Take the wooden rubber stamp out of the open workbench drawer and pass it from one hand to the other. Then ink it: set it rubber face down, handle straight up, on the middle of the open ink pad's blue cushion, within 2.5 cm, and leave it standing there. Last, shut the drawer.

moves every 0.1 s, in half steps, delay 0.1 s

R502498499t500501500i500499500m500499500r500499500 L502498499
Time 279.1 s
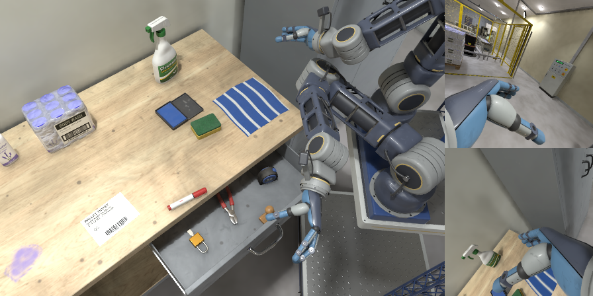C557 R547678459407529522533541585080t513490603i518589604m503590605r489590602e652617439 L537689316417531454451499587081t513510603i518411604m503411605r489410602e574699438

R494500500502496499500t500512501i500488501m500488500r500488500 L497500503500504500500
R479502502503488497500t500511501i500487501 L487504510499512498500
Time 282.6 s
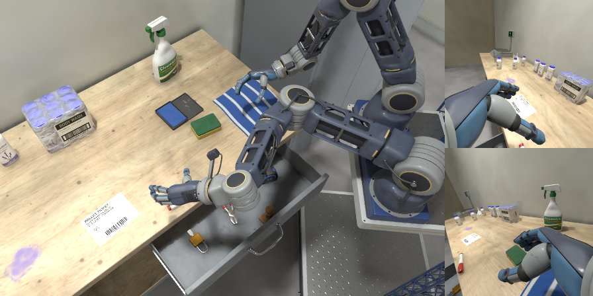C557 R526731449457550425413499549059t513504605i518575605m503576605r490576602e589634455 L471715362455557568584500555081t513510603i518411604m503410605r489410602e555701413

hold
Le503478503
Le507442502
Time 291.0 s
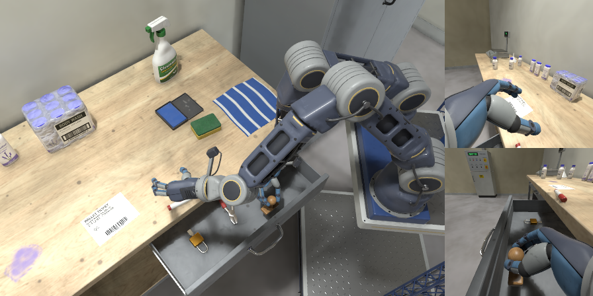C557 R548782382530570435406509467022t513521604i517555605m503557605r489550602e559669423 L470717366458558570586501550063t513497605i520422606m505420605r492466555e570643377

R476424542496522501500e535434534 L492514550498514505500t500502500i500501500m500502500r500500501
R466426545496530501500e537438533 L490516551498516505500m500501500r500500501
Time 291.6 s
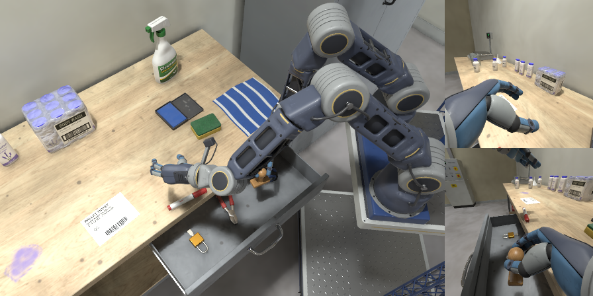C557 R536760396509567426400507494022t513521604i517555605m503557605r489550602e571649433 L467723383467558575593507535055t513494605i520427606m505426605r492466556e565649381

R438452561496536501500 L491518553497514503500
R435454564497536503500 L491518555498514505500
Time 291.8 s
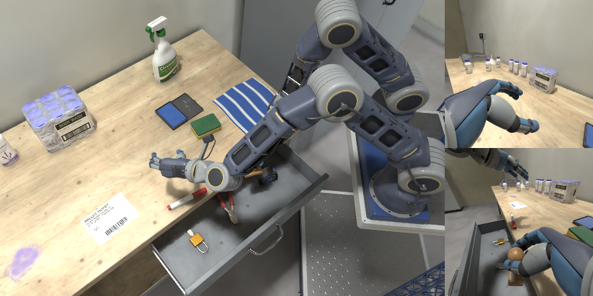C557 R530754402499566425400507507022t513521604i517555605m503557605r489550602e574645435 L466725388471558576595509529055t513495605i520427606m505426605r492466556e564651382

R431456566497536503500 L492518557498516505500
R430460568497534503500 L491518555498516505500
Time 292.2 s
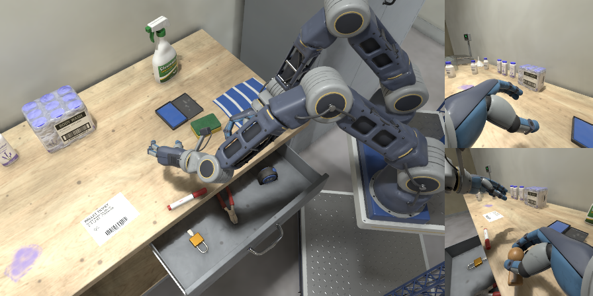C557 R514745416479564426406506532022t513521604i517555605m503557605r489550602e579641439 L464729400478559578598512518055t513495605i520427606m505426605r492466556e561657385

R427466565497534503500 L491518555498516505500
R428470567497534503500 L492518557497516503500
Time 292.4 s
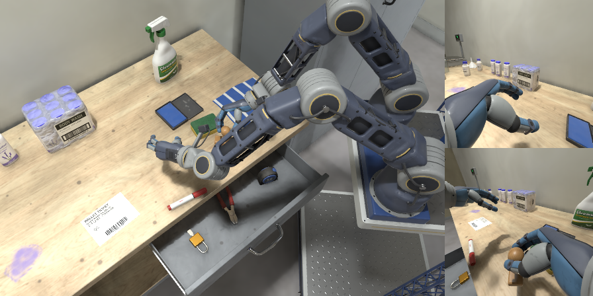C557 R506741424469563429410505544022t513521604i517555605m503557605r489550602e579640440 L463731406482559579598514512055t513495605i520427606m505426605r492466556e559659387

R425474566499534503500 L492518557498514505500
R422476563499536503500 L493518559498514505500
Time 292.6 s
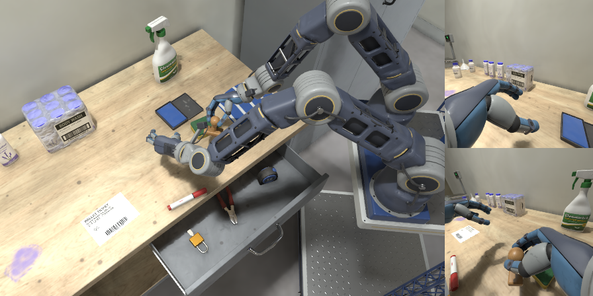C557 R497738431460562432416505555022t513521604i517555605m503557605r489550602e579640441 L462733412486560579599516506055t513495605i520427606m505426605r492466556e557663389

R418480558499536503500 L493520559498514505500
R415486553499536503500 L493518559498514505500
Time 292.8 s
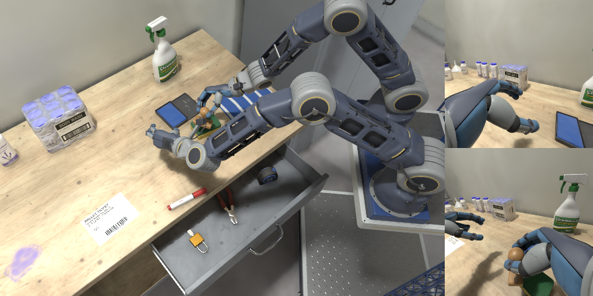C557 R488736438451561438424505565022t513521604i517555605m503557605r489549602e577642440 L461735419489560579598518501055t513495605i520427606m505426605r492466556e556666390

R415494546499536503500e462542463 L493518554497512503500
R416500537500534504500e456552453 L496516549497510503500
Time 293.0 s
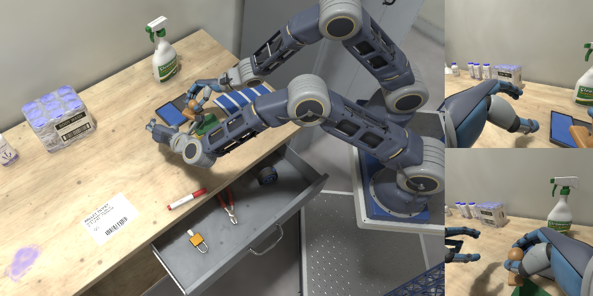C557 R479735444443560445433505574022t513521604i517555605m503557605r489549602e574644439 L460738425492561579598519495055t513495605i520427606m505426605r492466556e555670392

R423512524501528504500e456560453 L499514541499508503500
R438522511501520502500e459560456 L502512532
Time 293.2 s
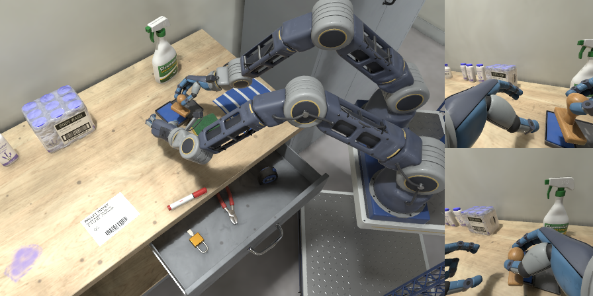C557 R469735449436559452443505582022t513521604i517555605m503557605r489549602e570649434 L459740430494562579598520491055t513495605i520427606m505426605r492466556e554673394

R467518502501512502500e475542469 L503504518501502502500
R489504500
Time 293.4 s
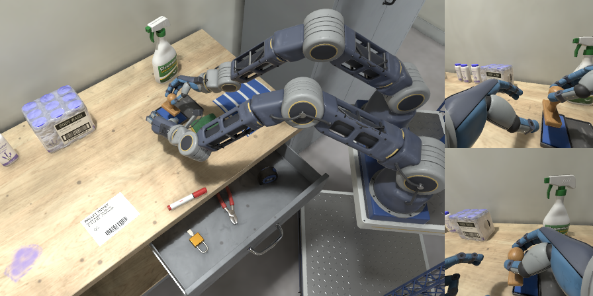C557 R462737451432559457449504586022t513521604i517555605m503557605r489549602e566656430 L459741434495562579597521489055t513495605i520427606m505426605r492466556e553675395

L502498499
hold
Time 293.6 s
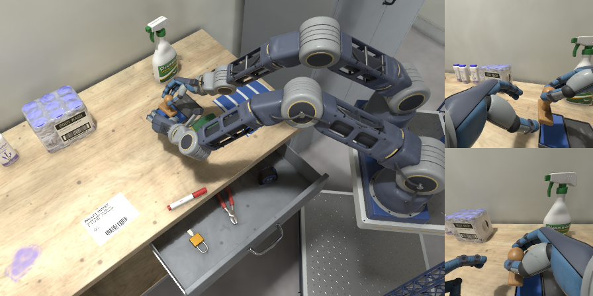C557 R460738451431559459451504587022t513521604i517555605m503557605r489549602e565658429 L459742435495561579597521489055t513495605i520427606m505426605r492466556e553675396

L502498499t500498500i500504500m500505500
R504498499 L502500510499498498500
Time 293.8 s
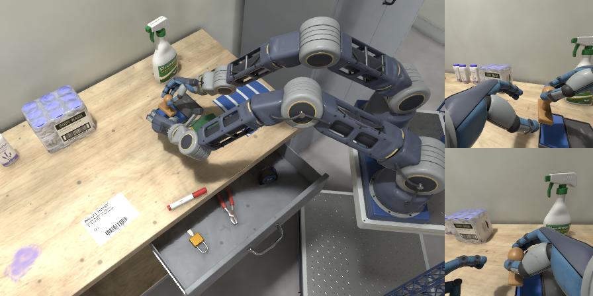C557 R460738451430559459451504587022t513521604i517555605m503557605r489549602e565658429 L459741435495561579597521489055t513495605i520427606m505426605r492466556e553675396

L504502522496496495500i500504500m500505500
L505504535495496493500t500498500i500504500m500505500
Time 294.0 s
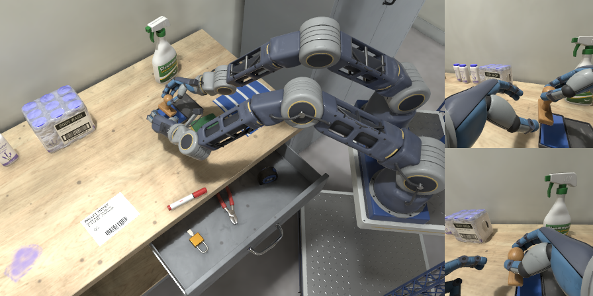C557 R460738451430559459451504587022t513521604i517555605m503557605r489549602e565658429 L459742435495562579597521490051t513494605i520430606m505430605r492466556e554675396

L505506539495496493500i500504500m500505500
L504508537498496494500t500498500i500505500m500505500
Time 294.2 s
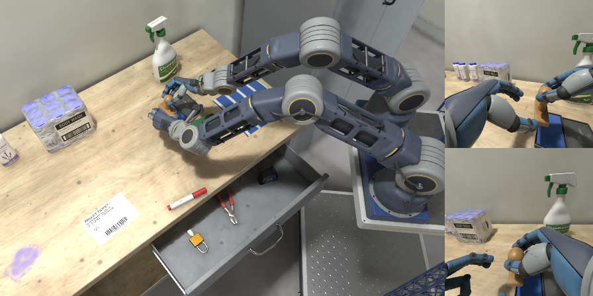C557 R461738451430559459451504587022t513521604i517555605m503557605r489549602e565658428 L459742439496563577598518491048t513493605i520432606m505432605r492466556e554675398

L503504529t500497500i500505500m500505500
L503502525500498500500i500506500m500505500e504510520
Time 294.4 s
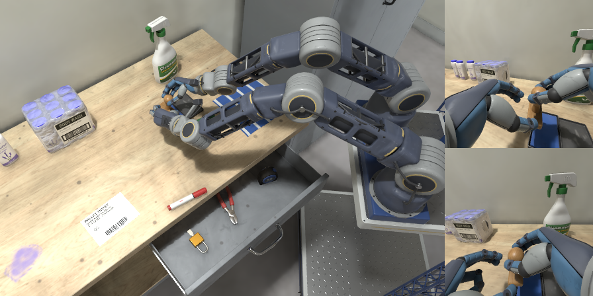C557 R461738451430559459451504587022t513521604i517555605m503557605r489549602e565658428 L460743443496564577598516492044t513492605i520435606m505436605r492466556e555676400

Rt500519494 L502502523t500497500i500506500m500505500
L504504522t500497500i500506500m500505500
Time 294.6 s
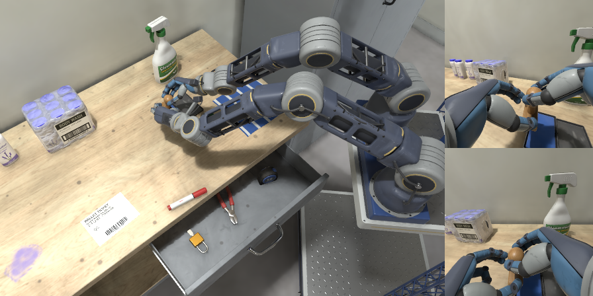C557 R460738451430559459451503587022t513521604i517555605m503557605r489549602e565658428 L460744446496564577598516493039t513490605i520438606m505439605r492466556e555677402

R502498499 L503504518t500495500i500506500m500505500
L503500512t500495500i500506500m500505500
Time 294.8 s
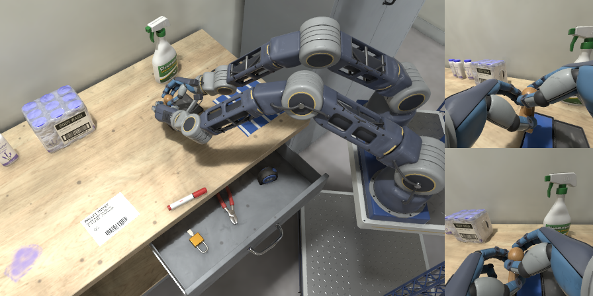C557 R461738451430559459451504587022t513521604i517555605m503557605r489550602e565658428 L460745448495564577598516493034t513488605i520442606m505442605r492466556e556677404

L501498504t500494500i500506500m500505500
Lt500493500i500506500m500505500
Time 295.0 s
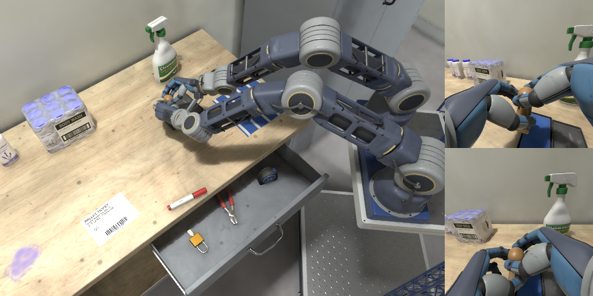C557 R460738451430559459451504587022t513521604i517555605m503557605r489550602e565658428 L460745450496564577598516493028t513485605i520445606m505445605r492466556e556678404

Lt500493500i500507500m500505500
Lt500493500i500507500m500506500
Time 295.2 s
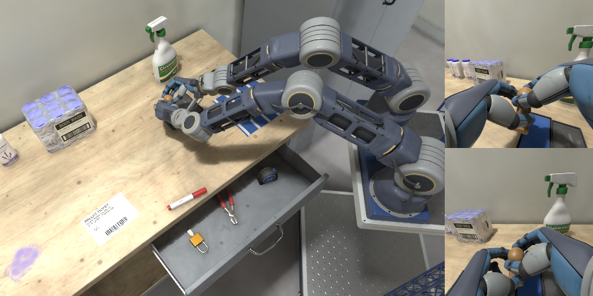C557 R460738451430559459451504587022t513521604i517555605m503557605r489550602e565658428 L460745450495564577598516493021t513482605i520449606m505448606r492466556e556678404

Lt500493499i500501499m500506499
Lt500493499m500501499
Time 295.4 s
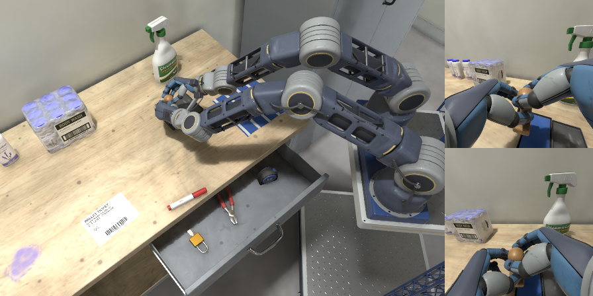C557 R461738451431559459451504587022t513521604i517555605m503556605r489549602e565658428 L460745450495564577598516493014t513478605i520451607m505451606r492466556e556678404

Lt500493498i499507498m500503498
Lt501487496i498511497m500507496r500500498
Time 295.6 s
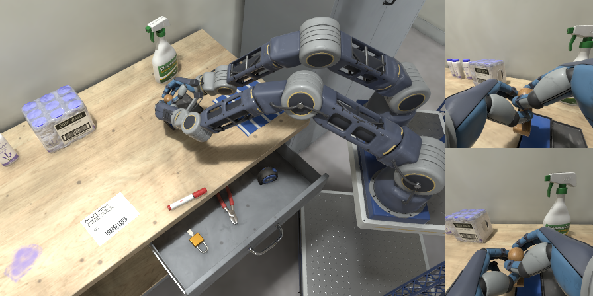C557 R461738451431559459451504587022t513521604i517554605m503556605r489549602e565658428 L460745450495564577598516493012t513476605i520451606m505451606r492466556e556678404

Lt501483494i497514496m499511495
Lt501485495i498512496m499510496r500500497
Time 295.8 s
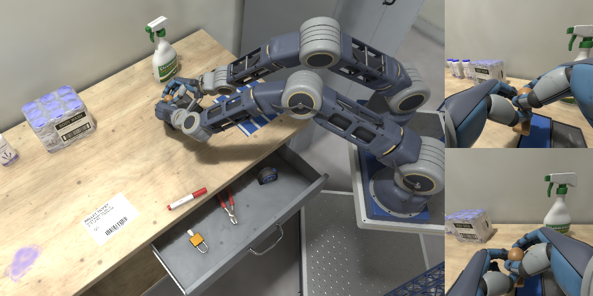C557 R461738451431559459451504587022t513521604i517554605m503556605r489549602e565658428 L460745450495564577598516493011t513475605i520452606m506451605r492466555e556678404

Lt501483494
Rt500515496i500492498m501495499 Lt502479493i498513495m499510496r500500498
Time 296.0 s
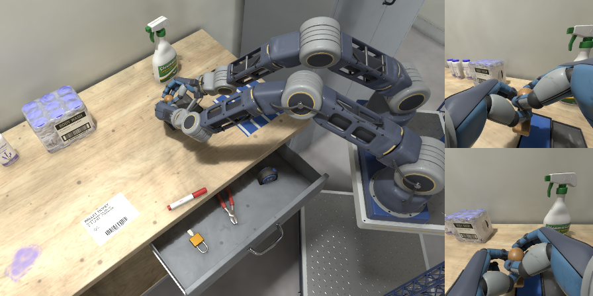C557 R461738451431559459451504587022t513520604i517554605m503556605r489549602e565657428 L460745450495564577599516493010t513475605i520453606m505452605r492466554e556678404

Rt500505499i500497500m500498500r500499500 Lm499510495r500500498
Rt500499500i500501500m500501500r500501500 Lr500500498
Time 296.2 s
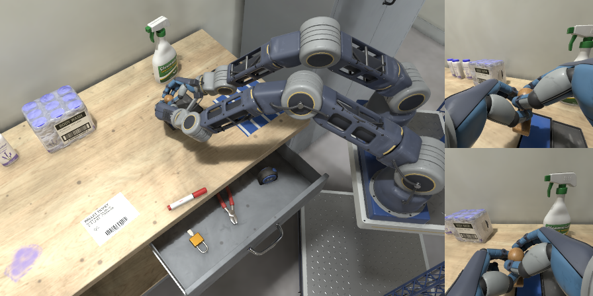C557 R461738451431559459451504587022t513520604i517554605m503556605r489549602e565657428 L460745450495564577599516493009t513475605i521454606m505452605r492466552e556678404

Rt500497500i500504500m500504500r500504500 Lr500500498
Rt500496500i500506500m500506500r500505500
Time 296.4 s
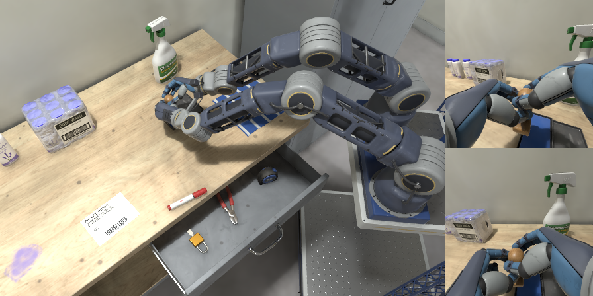C557 R461738451430559459451504587024t512518604i517554605m503556605r489549602e565657428 L460745450495564577599516493009t513475605i522454606m504453605r492466551e556678404

Rt500491500i500513500m500511500r499520499 Lr500500498
Rr500517500 Lt501481493i496509496m501507496r500499498
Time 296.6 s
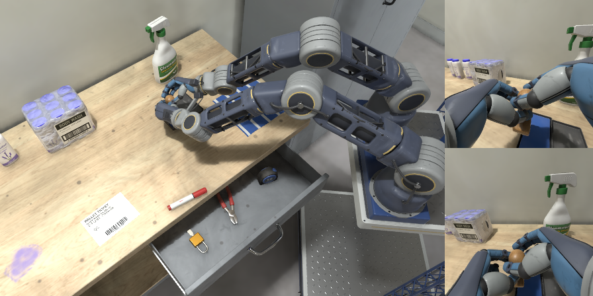C557 R460738451430559459451503587029t512516604i518557605m503560605r489552602e565658428 L460745450496564577599516493009t513476605i522455606m504453605r492466550e556678404

Rt500496500r501511500 Lt501484495i496507497m501506497
Rr501503500 Lt502484495i497507497r500499498
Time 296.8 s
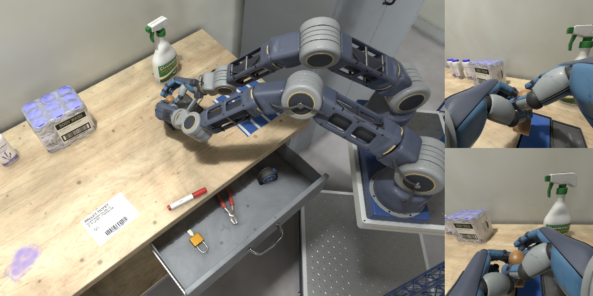C557 R460738451430559459451503587042t512511605i518566605m503566605r489566602e565658428 L460745450496564577599516493009t512476605i521456606m505453605r492466549e556678404

hold
R504496500m501500500 Lr500499499
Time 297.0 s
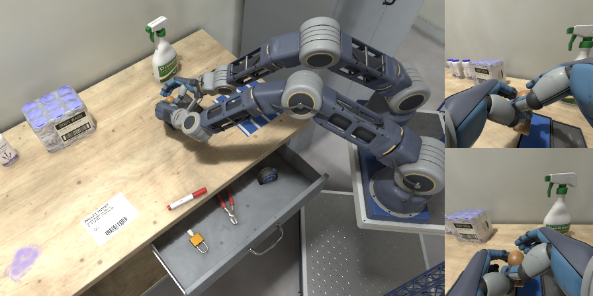C557 R460738451430559459451503587045t512510604i517568605m503568605r490568602e565658428 L460745450495564577598516493009t512476605i520455606m506453605r492465548e556678404

R513486501
R523474504
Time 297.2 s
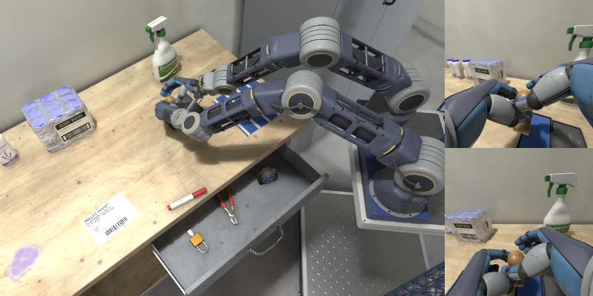C557 R461738451430559459451504587045t512510604i517568605m503568605r490569602e565657428 L460745450495564577598516493009t512476605i520455606m506452605r492464547e556678404

R536464510 L501502504499500498500
R543456516 L502510510498502494500
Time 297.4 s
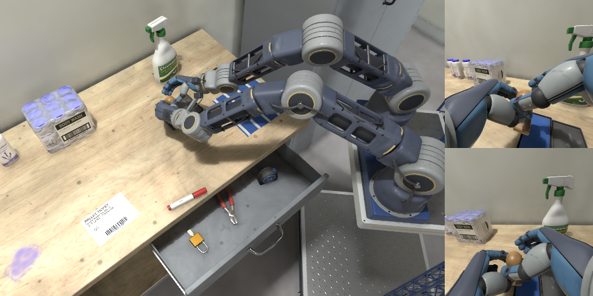C557 R463736451430559459451504587045t512510604i517568605m504568605r490569602e567655429 L460745450495564577598516493009t512476605i521455606m506452605r492464547e556678404

R550450523 L503518518498504490500
R556446532 L502522521500504489500
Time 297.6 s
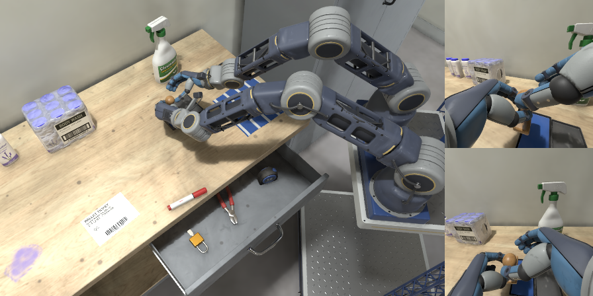C557 R467731453430559459451503587045t512510604i517568605m504568605r490569602e570650430 L460746451497565576599514492009t512476605i521455606m506452605r492464547e555679405

R560444543 L500526522499504487500
R562444549 L500528522499504486500
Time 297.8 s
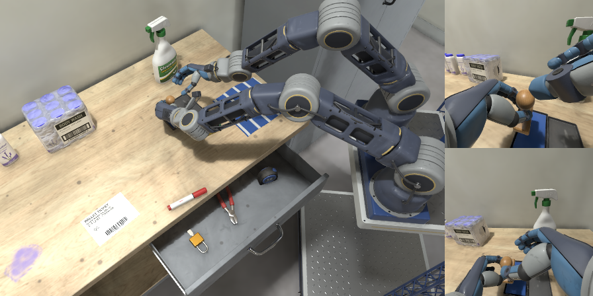C557 R473726456430559459451503587045t512510604i517568605m504568605r490569602e575644433 L460749453501565576599510490009t512476605i521455606m506452605r492464547e554682405

R561446551 L501530519499502486500
R555452547 L502530516499502487500
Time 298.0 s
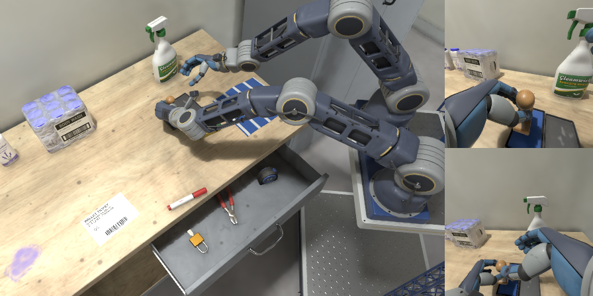C557 R479720461430559459452503587045t512510604i517568605m504568605r490569602e581638437 L460752455506565576599504489009t512476605i521455606m506452605r492464547e553686405

R544462536 L503524512499504492500t503483495
R531472524 L502516506500502494500
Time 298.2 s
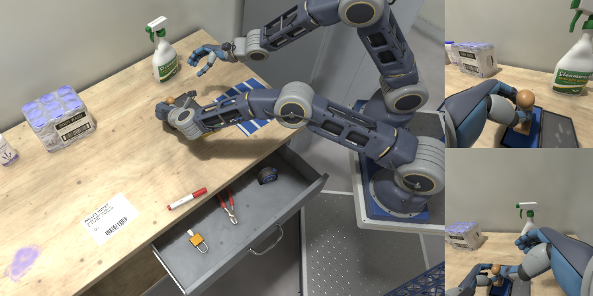C557 R485715467430559459451503587045t512510604i517568605m504568605r490569602e587633442 L460756457510565575599499488009t512476605i521455606m506452605r492464547e553691406

R518484512 L501506502
hold
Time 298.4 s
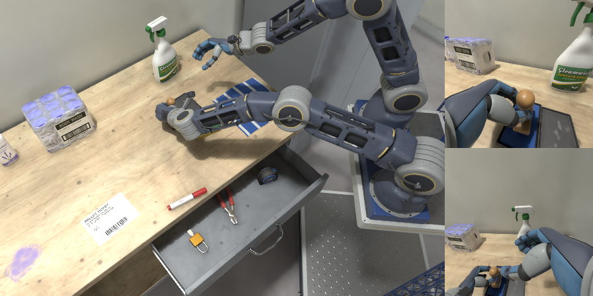C557 R488712469430559459451503587045t512510604i517568605m504568605r490569602e591631444 L460758458512565575599497487009t513476605i521455606m506452605r492464547e552694406

L502498499
hold
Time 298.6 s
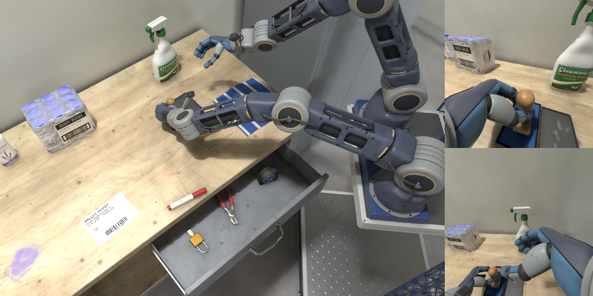C557 R489711470430559459451504587045t512510604i517568605m504568605r490569602e591631444 L460758458512565575599496487009t513476605i521455606m506452605r492464547e552694406

hold
L502502499496502500500
R502498499 L500506500491502499500
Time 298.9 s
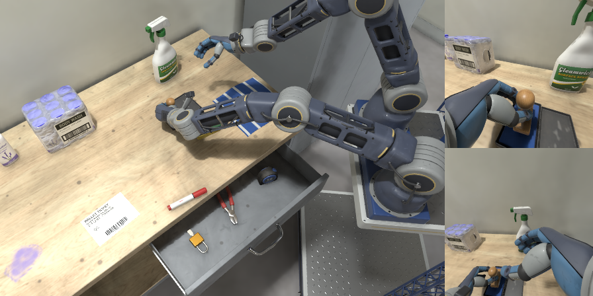C557 R489711470430559459451504587045t512510604i517568605m504568605r490569602e591631444 L460758458512565575599496487009t513476605i521455606m506452605r492464547e552694406

L499508503489500500500
L499506503489500500500
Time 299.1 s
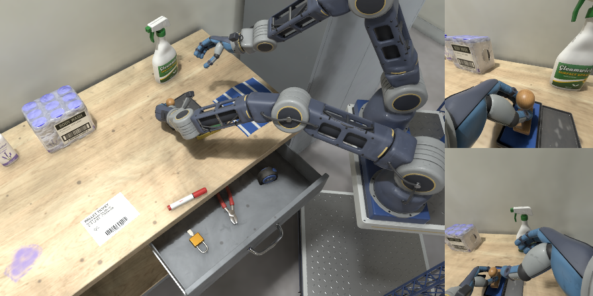C557 R489711470430559459451504587045t512510604i517568605m504568605r490569602e591631444 L459759458513567573599495487009t513476605i521455606m506452605r492464547e552695406

L501506502493500498500
L502506499
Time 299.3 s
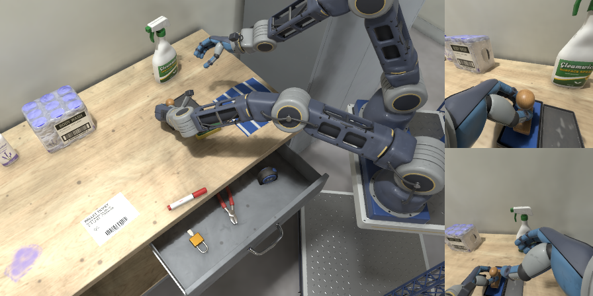C557 R489711470430559459451504587045t512510604i517568605m504568605r490569602e591631444 L459760458513570570599495487009t513476605i521455606m506452605r492464547e552696407

L502506499
L501508497
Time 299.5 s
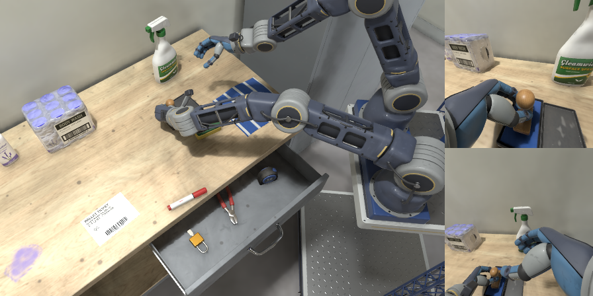C557 R489711470430559459451504587045t512510604i517568605m504568605r490569602e591631444 L459761459514571569599494487009t513476605i521455606m506452605r492464547e552697407

L502510499t503482494
L502496499t502480493i497508497m499508497
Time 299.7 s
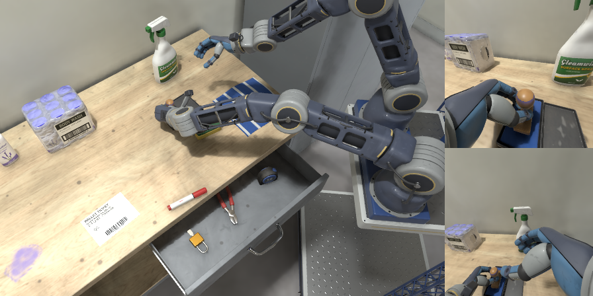C557 R489711470430559459451504587045t512510604i517568605m504568605r490569602e591631444 L459761459513570570599494487009t514476605i521455606m506453605r492464547e552698407

hold
hold
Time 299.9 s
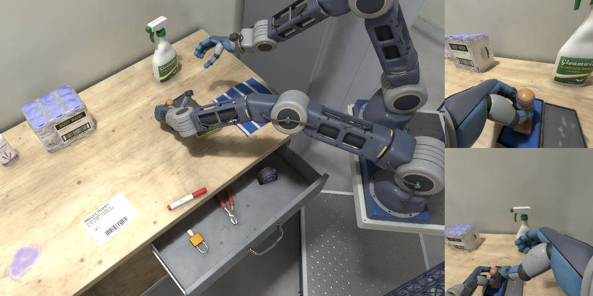C557 R489711470430559459451504587045t512510604i517568605m504568605r490569602e591631444 L459761459514571570599494487009t514475605i520455606m506453605r492464547e552698407

Li498510496
hold
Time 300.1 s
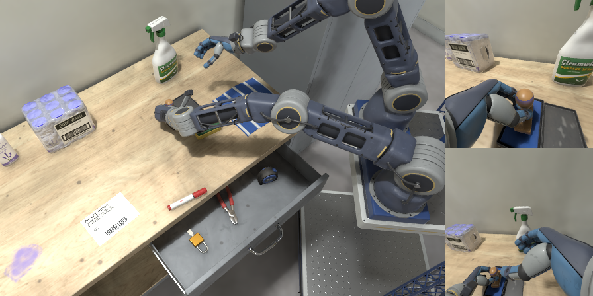C557 R489712470430559459451504587045t512510604i517568605m504568605r490569602e591631444 L459761459513571570599494487009t514475605i519454606m505452605r492464547e552698407

hold
L504498499t501490497i499505498m500504498
Lt500499500i499500500m500501500
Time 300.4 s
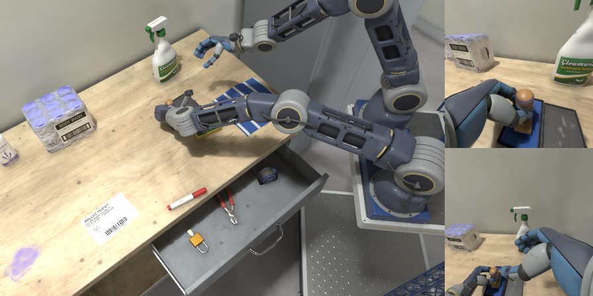C557 R489711470430559459451504587045t512510604i517568605m504568605r490569602e591631444 L459761459513571570599494487009t514475605i520455606m505452605r492464547e552698407

Lt500502500i500498500m500498500
Lt500504500i500496500m500496500
